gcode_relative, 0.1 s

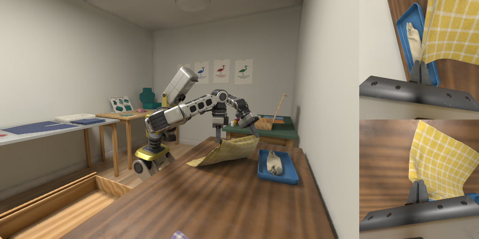R 453 -260 962, 0 6 -100, -20 98 6, 3. L 603 -21 944, 51 -32 -80, -67 42 -60, 2. Base. Camera 669 -1086 1203, -45 88 -17, 89 46 0

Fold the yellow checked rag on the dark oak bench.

T1 G91 G1 X3.0 Y-2.2 Z-0.5 A-0.2 B-0.1 C0.3 S3.3
T2 G91 G1 X1.3 Y-1.1 Z-0.5 A0.0 B-0.2 C0.2 S0.0
